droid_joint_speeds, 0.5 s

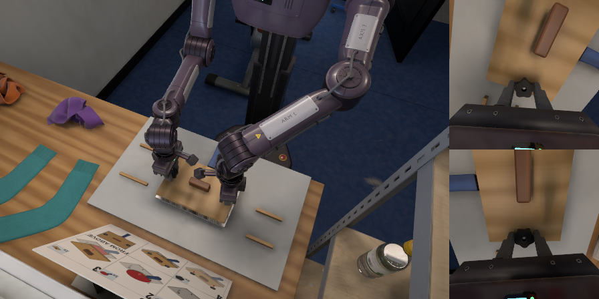R joints 23 -4 -7 71 -13 -94 107, 561 -136 77, 0 1 -100, 100 8 0, 37. L joints 70 8 -93 49 -72 -11 -123, 560 64 77, 0 -1 -100, -96 -29 0, 37. Torso joints 892. Base. Camera 902 170 910, -50 -19 -84, -40 92 3

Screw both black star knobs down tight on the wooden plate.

[0.00, 0.00, 0.00, 0.00, 0.02, 0.00, 0.03, 0.53, 0.00, 0.00, 0.00, 0.01, 0.00, 0.00, -0.02, 0.58, 0.000, 0.000, 0.000, 0.000]
